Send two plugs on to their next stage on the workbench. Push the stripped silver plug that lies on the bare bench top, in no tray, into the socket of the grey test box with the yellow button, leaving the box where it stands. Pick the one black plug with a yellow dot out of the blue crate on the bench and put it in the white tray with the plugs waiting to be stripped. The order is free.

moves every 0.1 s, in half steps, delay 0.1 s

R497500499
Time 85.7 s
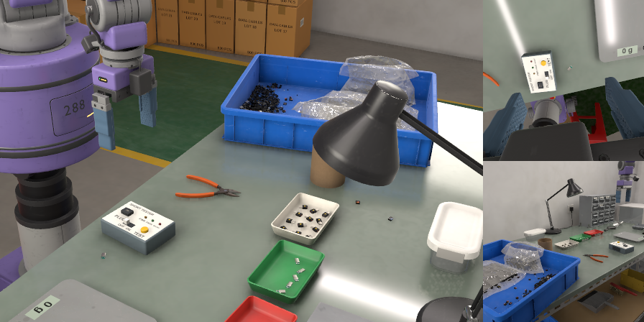C529 R454622498500600499447499415094e429515531

R492512501
R484530504
R477548507500492500500
R473560509500480500500
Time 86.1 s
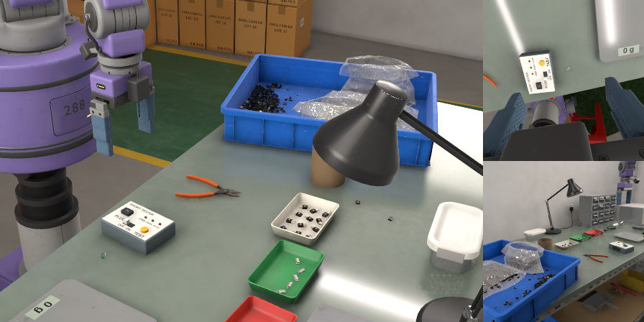C529 R452626498500600499447499415094e429517530

R471560507500466500500
R474552506499452498500
R477546507500442500500
R481542506500440500460
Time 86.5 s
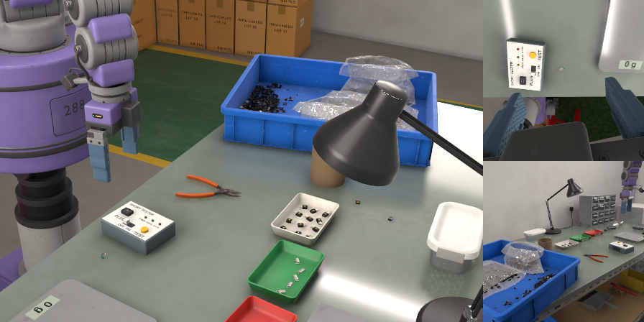C529 R447639500500600500475500403094e426525526

R481540506500440500460
R481538506499440498460
R482538503499440498460
R483536505500442500463
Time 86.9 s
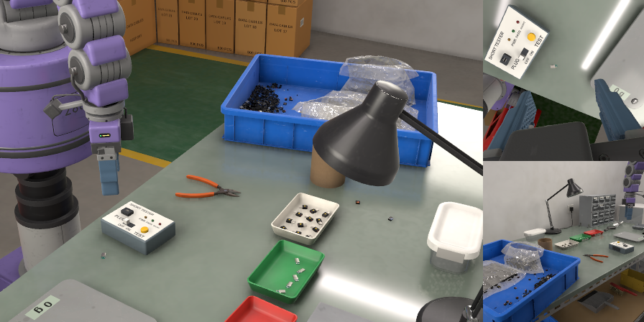C529 R443648501500600499521499402067e423531521

R483536505500442500500
R483536505500440500500
R484536504500440500500
R485536506500440500500
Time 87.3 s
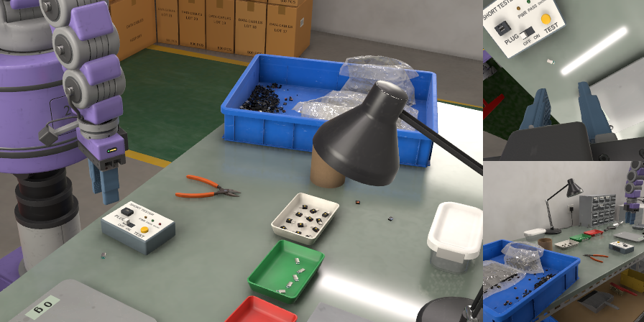C529 R440657502500600500563500422034e421538518

R485538506500440500500
R484540504500442500500
R486542503500442500500
R486544503499440498500
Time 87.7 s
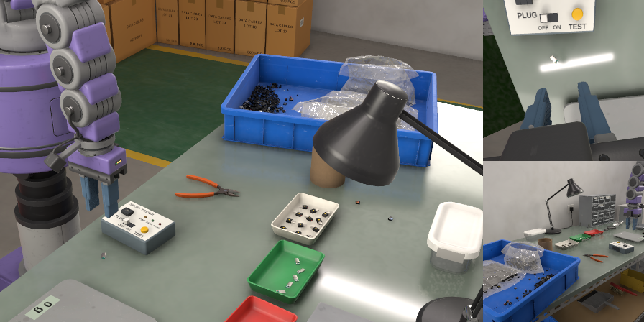C529 R437666503499600500591501458034e419546515

R486550503499442498500
R486558503500446500500
R488566503500462500500
R492568501499484498500
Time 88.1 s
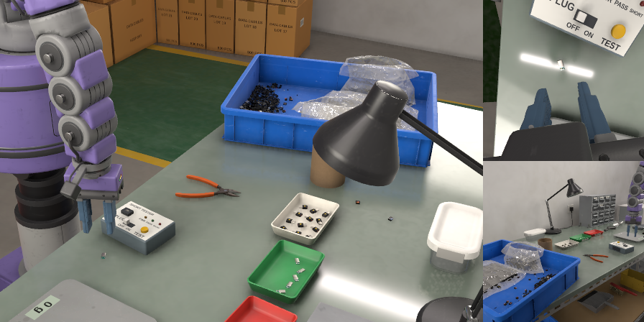C529 R435678504499600500600501499034e419556511

R494558502
R496540501
R497522499
R497510499
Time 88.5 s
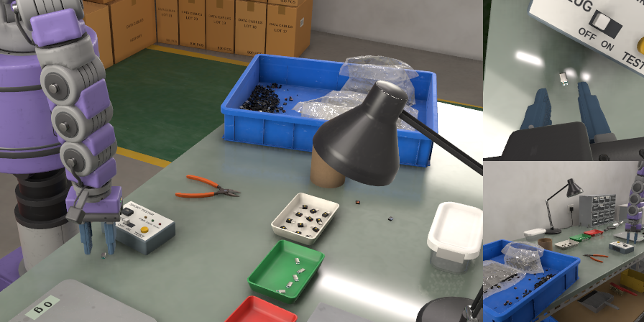C529 R434690504500600500600500503034e422567509

hold
hold
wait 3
R496498500
hold
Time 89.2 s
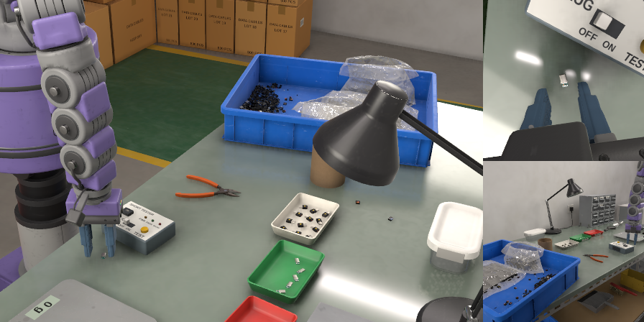C529 R435690504500600500600500503034e423569508

hold
hold
R498502501
R500504500500498500500
R499506498500496500500
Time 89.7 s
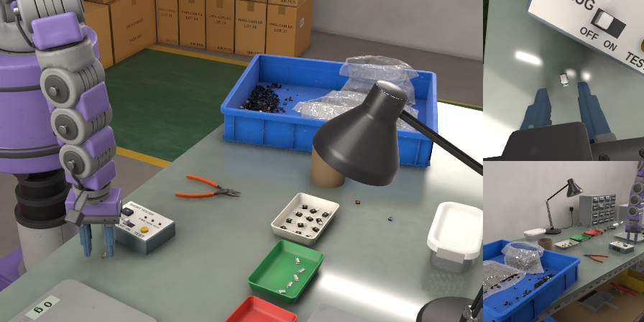C529 R434690504500600500600500503034e423569508

R499508498500496500500
R501508497500496500500
R501506497500496500500
R500506496499496498500
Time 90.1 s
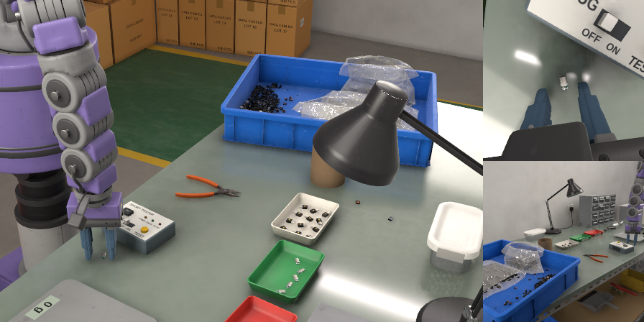C529 R435692504500600500600500506034e423571508

R500506496499496498500
R499506498
R498504501
R498504501500500500500
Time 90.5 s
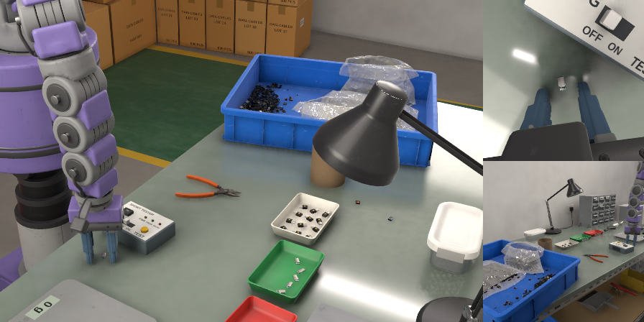C529 R435694503500600500600500508034e423572508

R497504499
hold
R496502501
R496504501
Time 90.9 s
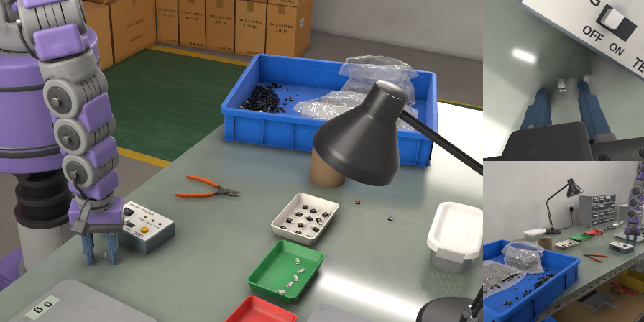C529 R435694503500600500600500508034e423573508

R498506501
R498500501
hold
hold
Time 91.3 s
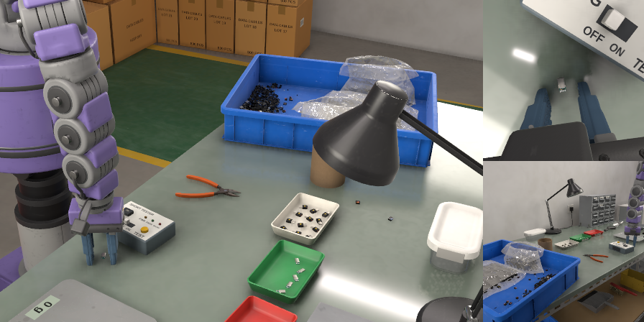C529 R435695503500600500600500508034e423573508

hold
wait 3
R496500501500500500466
hold
R498500501
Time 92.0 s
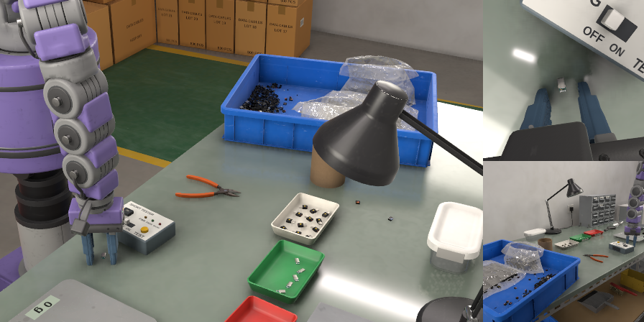C529 R435695503500600500600500508030e423573508

hold
hold
hold
hold
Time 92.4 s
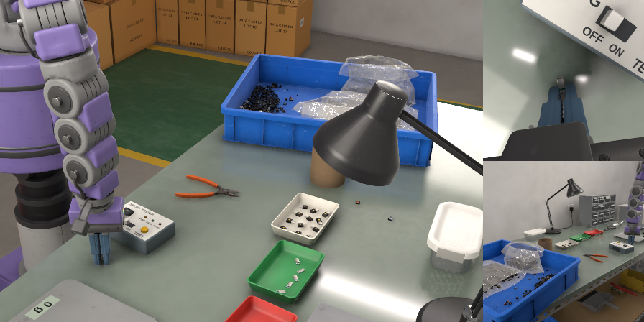C529 R435694503500600500600500508007e423573508

hold
R498480501
R498456501
R497430499497500499500
R499416498496502500500
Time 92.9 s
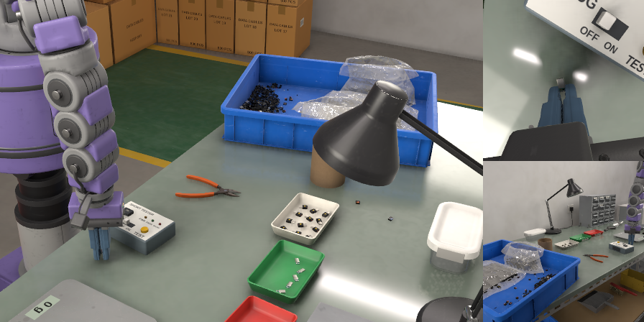C529 R435690503500600500600500508006e423568508

R501424504491504499500
R504440505487508499500
R503446503484508498500
R500448506483508500500
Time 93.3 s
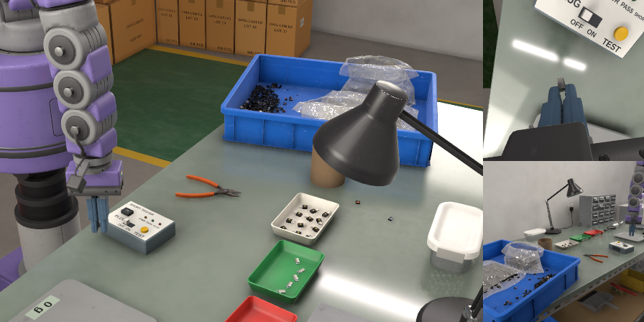C529 R436674503500600491600500505006e426552516

R500460506481510501500
R502476510481510501500
R501486513481510501500
R503486512478510500500
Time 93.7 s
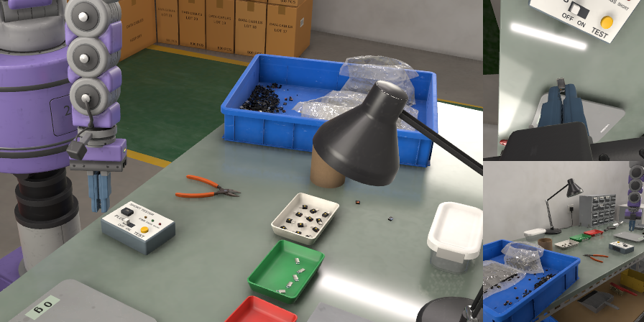C529 R437665506499597477600500498006e439546533

R501486513477510503500
R505488517474512504500
R510492524465516505500
R507492529458520508500
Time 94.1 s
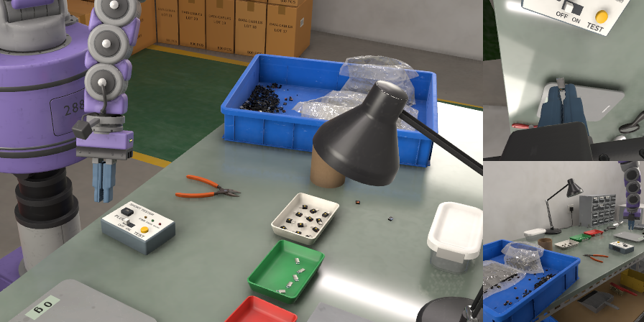C529 R438662509495592461599500489006e454552557

R510490535453522512500
R512492540451524513500
R509494539458522513500
R503498540465520514500e510554589
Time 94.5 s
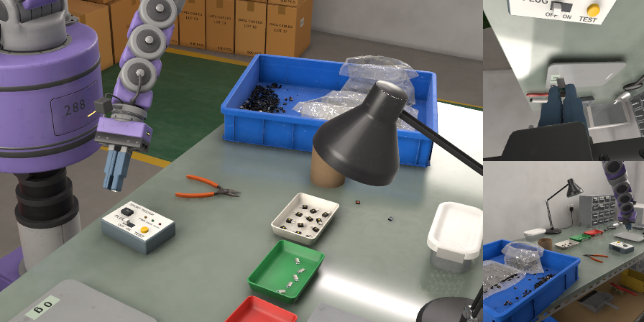C529 R441660516482573434596500473006e465572597

R501498534467518515500e517536549
R505500528465518520500e526532517
R504508531465518525500e538538491
R505516528469514525500e542548466
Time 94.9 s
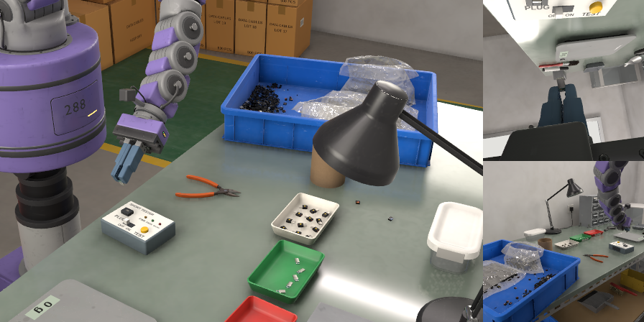C529 R443660524465550421592501460006e467583612

R504526522474512526500e544556444
R503534518477512524500e547566428
R501536513479512523500e545578424
R500538504482512524500e541588424
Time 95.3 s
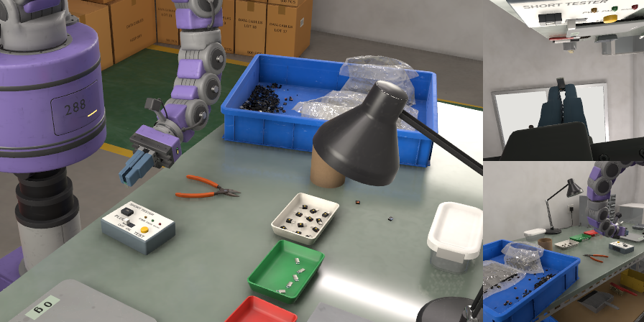C529 R444665531450525417587509451006e476594603

R497538499483510522500
R494532496489508515500e519578451
R493524494495504509500e515554473
R497514497
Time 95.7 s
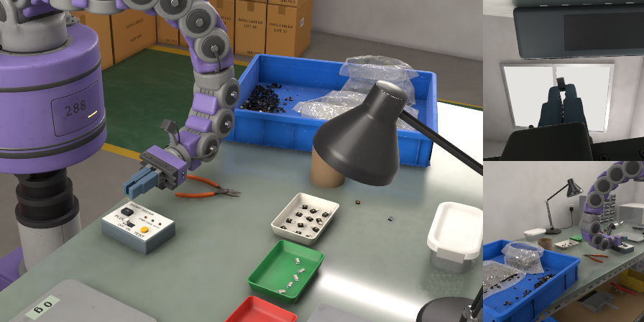C529 R445673532441507419581515443006e482611591

hold
hold
hold
R496508495497500499500
